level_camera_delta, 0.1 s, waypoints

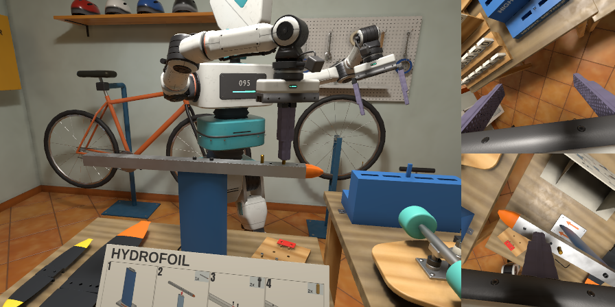R 125 176 620, 1 100 -2, -97 0 -25, 0. L 543 108 1003, 22 94 -27, -81 33 48, 128. Base. Camera 588, 0 27 96, 100 -1 0

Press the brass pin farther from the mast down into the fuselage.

R501509504501500501500 L500500499501501501500 B500500500
